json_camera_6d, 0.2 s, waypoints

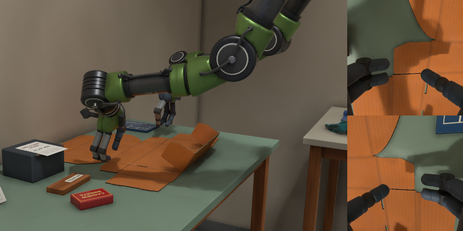R -44 36 1684, -23 97 7, 32 1 95, 43, tips 0 -31 130, 12 30 131, -12 29 131. L -176 109 1348, -8 89 45, 39 -39 84, 42, tips 0 30 130, 12 -29 130, -12 -30 131. Base. Camera 455, 3 -97 -22
{"right": {"position": [-0.044, 0.036, 1.684], "rotation": [-0.921, -0.237, 0.310, 0.318, 0.005, 0.948], "gripper": 0.043, "thumb": [0.000, -0.031, 0.130], "index": [0.012, 0.030, 0.131], "middle": [-0.012, 0.029, 0.131]}, "left": {"position": [-0.176, 0.109, 1.348], "rotation": [-0.920, -0.237, 0.313, 0.385, -0.389, 0.837], "gripper": 0.042, "thumb": [0.000, 0.030, 0.130], "index": [0.012, -0.029, 0.130], "middle": [-0.012, -0.030, 0.131]}, "base": [0.000, 0.000, 0.000]}

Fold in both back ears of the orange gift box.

{"right": {"position": [-0.044, 0.040, 1.684], "rotation": [-0.921, -0.237, 0.310, 0.318, 0.005, 0.948], "gripper": 0.043, "thumb": [0.000, -0.031, 0.130], "index": [0.012, 0.030, 0.131], "middle": [-0.012, 0.029, 0.131]}, "left": {"position": [-0.176, 0.113, 1.350], "rotation": [-0.920, -0.236, 0.313, 0.385, -0.389, 0.837], "gripper": 0.042, "thumb": [0.000, 0.030, 0.130], "index": [0.012, -0.029, 0.130], "middle": [-0.012, -0.029, 0.131]}, "base": [0.000, 0.000, 0.000]}
